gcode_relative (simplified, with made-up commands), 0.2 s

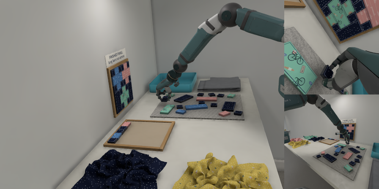R 560 -496 53, -11 -26 -96, 91 -41 0, 18, tips 15 25 124, 15 72 126, 6 44 72. Base. Camera 685 837 518, 0 -95 -30, -99 3 -10

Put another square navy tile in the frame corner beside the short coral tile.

G91 G1 X25.7 Y34.6 Z4.3 A2.0 B-0.8 C0.8 S14.1
